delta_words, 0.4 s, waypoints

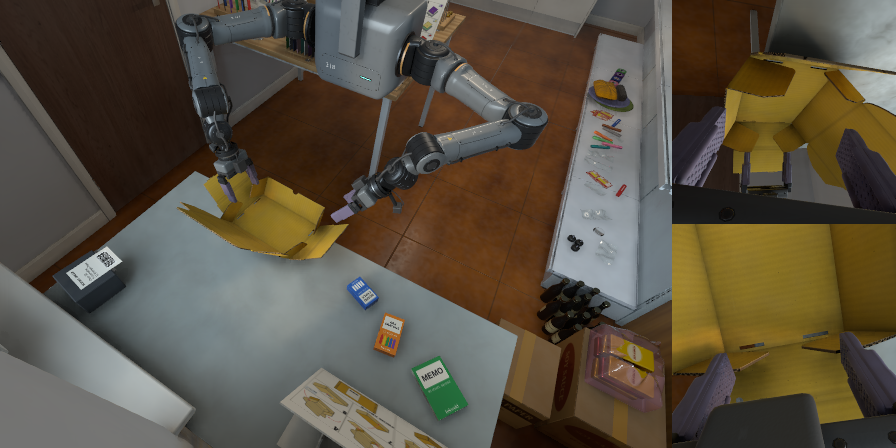R -247 836 777, 24 95 -20, -55 -3 -83, 92. L 68 768 659, -64 77 8, -38 -22 -90, 94. Base. Camera 1705, 5 79 61, 100 -6 0

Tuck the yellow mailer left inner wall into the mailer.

R right 2 down 9 away 4 tipaway 0 open 1 L right 60 down 40 near 31 tipaway 2 ccw 3 tipleft 14
